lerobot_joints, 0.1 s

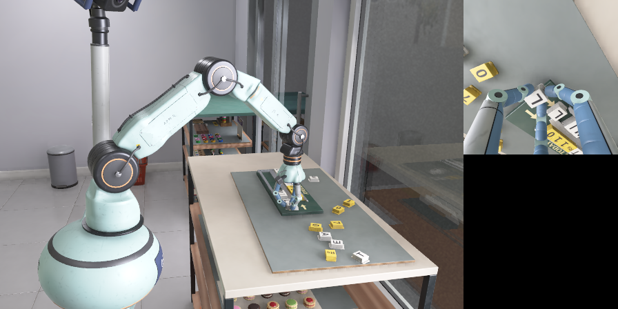R joints -15 43 84 -1 49 -89, 554 152 62, -1 0 -100, -25 97 0, 25, tips 0 -21 147, 14 8 145, -20 13 147. Torso joints 320. Base. Camera 102 -1073 658, 19 93 -31, 98 -20 1
{"j1.pos": -15.2, "j2.pos": 43.4, "j3.pos": 84.2, "j4.pos": -1.4, "j5.pos": 49.3, "j6.pos": -88.6, "grip.pos": 18, "thumb_x.pos": 0.0, "thumb_y.pos": -21.4, "thumb_z.pos": 146.9, "index_x.pos": 13.8, "index_y.pos": 8.4, "index_z.pos": 144.7, "middle_x.pos": -20.2, "middle_y.pos": 13.4, "middle_z.pos": 147.1, "t1.pos": 320.1, "forward.pos": 0.0, "left.pos": 0.0, "turn_left.pos": 0.0}

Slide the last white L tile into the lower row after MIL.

{"j1.pos": -16.6, "j2.pos": 44.1, "j3.pos": 82.8, "j4.pos": -1.6, "j5.pos": 49.3, "j6.pos": -98.1, "grip.pos": 7, "thumb_x.pos": 0.0, "thumb_y.pos": -15.7, "thumb_z.pos": 145.0, "index_x.pos": 13.9, "index_y.pos": 8.5, "index_z.pos": 144.7, "middle_x.pos": -15.5, "middle_y.pos": 6.4, "middle_z.pos": 144.7, "t1.pos": 320.1, "forward.pos": 0.0, "left.pos": 0.2, "turn_left.pos": 0.0}
